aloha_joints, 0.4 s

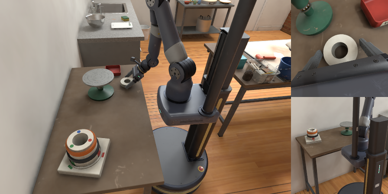R joints 54 40 132 120 42 9, 352 -187 25, 72 -2 -69, -2 -100 0, 110. Torso joints 515. Base. Camera 357 750 700, -11 -75 -65, -99 12 3
[0.951, 0.703, 2.311, 2.102, 0.734, 0.154, 1.00, 0.515, 0.000, 0.000, 0.000]

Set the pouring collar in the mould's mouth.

[0.951, 0.704, 2.310, 2.102, 0.734, 0.154, 0.61, 0.515, 0.000, 0.000, 0.000]
